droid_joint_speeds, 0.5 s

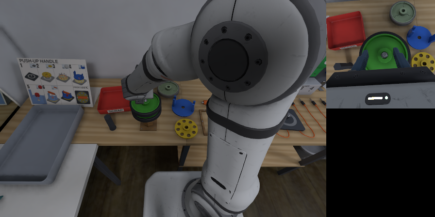R joints -41 8 130 -66 25 -83, 475 244 251, 62 1 -79, 3 -100 0, 60. Torso joints 517. Base. Camera -2 148 742, 63 0 -78, -1 -100 0

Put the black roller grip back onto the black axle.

[-0.20, 0.33, -0.65, 1.37, 0.39, -1.47, 0.45, 0.000, 0.000, 0.000, 0.000]
